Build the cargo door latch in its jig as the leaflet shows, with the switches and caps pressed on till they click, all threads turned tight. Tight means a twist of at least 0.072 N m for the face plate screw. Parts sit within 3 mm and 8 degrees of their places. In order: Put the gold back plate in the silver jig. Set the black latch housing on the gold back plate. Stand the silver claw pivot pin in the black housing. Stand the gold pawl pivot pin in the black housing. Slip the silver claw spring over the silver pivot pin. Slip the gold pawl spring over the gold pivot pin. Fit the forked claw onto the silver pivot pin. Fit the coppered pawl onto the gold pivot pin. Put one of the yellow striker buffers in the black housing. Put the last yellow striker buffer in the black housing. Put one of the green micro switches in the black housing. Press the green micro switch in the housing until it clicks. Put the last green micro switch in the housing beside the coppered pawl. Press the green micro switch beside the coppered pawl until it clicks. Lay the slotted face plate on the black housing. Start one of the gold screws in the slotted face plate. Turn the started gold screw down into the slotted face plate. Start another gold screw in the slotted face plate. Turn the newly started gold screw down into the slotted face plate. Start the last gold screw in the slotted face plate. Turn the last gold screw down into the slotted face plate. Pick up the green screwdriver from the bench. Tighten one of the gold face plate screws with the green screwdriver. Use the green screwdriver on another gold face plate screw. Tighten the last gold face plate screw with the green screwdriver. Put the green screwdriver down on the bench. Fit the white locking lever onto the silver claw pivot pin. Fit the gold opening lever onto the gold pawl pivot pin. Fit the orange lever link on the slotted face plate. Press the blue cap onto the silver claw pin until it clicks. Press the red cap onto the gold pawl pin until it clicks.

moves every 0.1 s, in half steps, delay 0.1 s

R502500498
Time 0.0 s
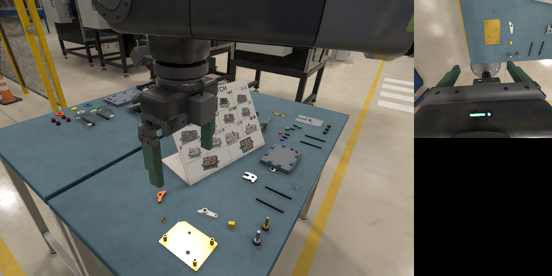C531 R493557325500600500558500581110e566485269

B500498500
B502494500
R502498500 B503487500
B505480500
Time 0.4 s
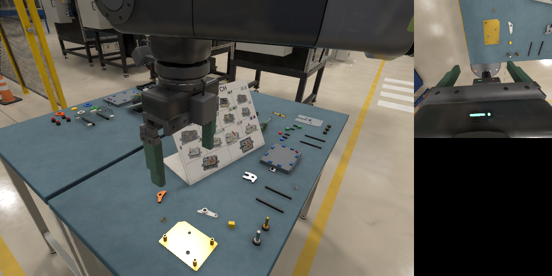C531 R494557327500600500558500581110e567485272

B506474499
B507468499
B509462500
B510457500
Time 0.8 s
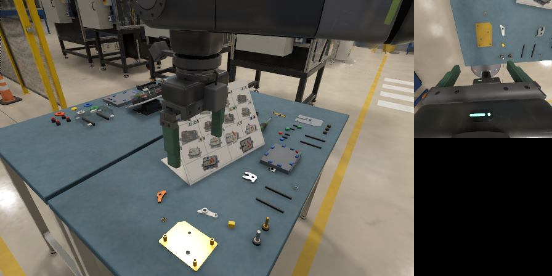C531 R498557338500600500558500581110e571485281

B511452499
B512447499
B514443499
B515440499
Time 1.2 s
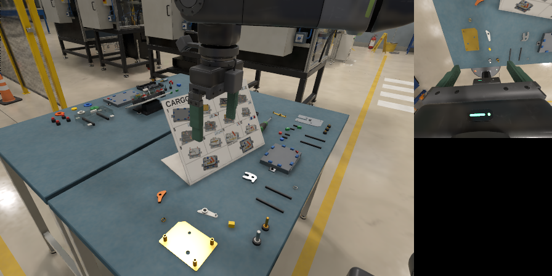C531 R507557359500600500558500581110e579485301

B515437499
B515434499
B516432499
B516431499
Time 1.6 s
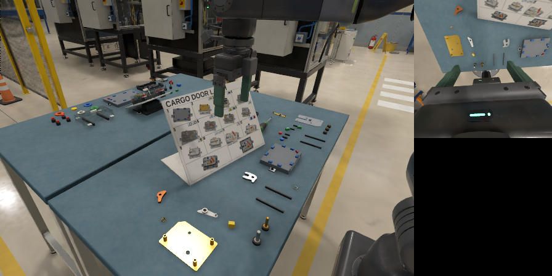C531 R519557386500600500559500581110e590485327

B516431499
B516431499
B517431499
B516431499
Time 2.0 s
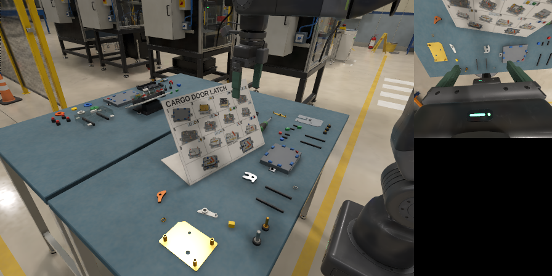C531 R531557416500600500559500581110e602485356

B515433499
B515436499
B515439499
B514443499
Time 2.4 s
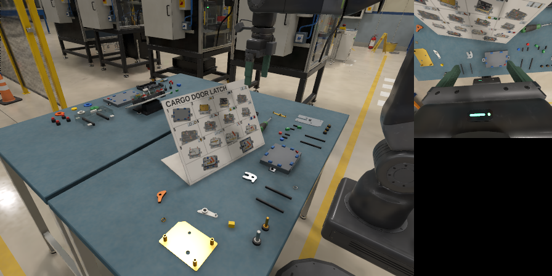C531 R544557447500600500559500581110e616485391

B512447499
B511451499
B510455499
B510461500
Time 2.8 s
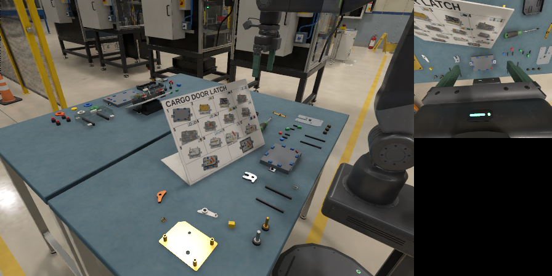C531 R553557466500600500559500581110e623485407

B508467500
B506473499
R500498496 B505478499
B504485500
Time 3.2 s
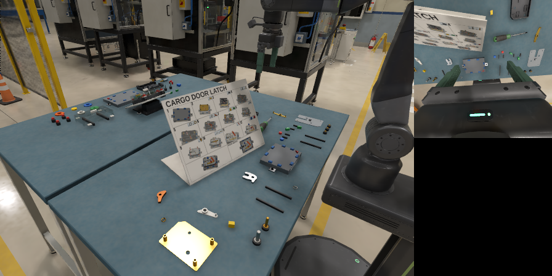C531 R558557479500600500559500580110e630485422

B502492500
hold
hold
hold
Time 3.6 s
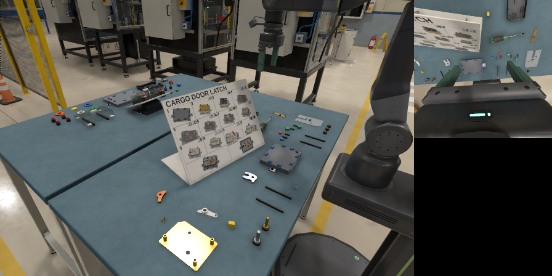C531 R559557482500600500559500580110e631485426

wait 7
R502498498
hold
hold
hold
hold
hold
hold
R489510475
